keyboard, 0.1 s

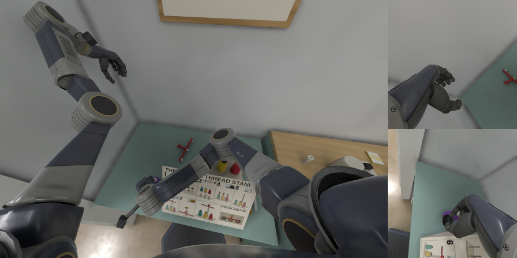R -206 659 137, 8 100 -4, -71 8 70, 7, tips 16 30 124, 16 59 126, 7 44 64, -10 42 58, -22 41 52. L -337 306 538, 3 100 -5, -41 -3 -91, 50, tips 15 -15 124, 21 -79 126, 4 -79 125, -12 -80 122, -27 -82 109. Base. Camera 822, 0 78 62, 100 0 0

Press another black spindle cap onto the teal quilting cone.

R> d6 r22 w4 k2 q1 j1 x7
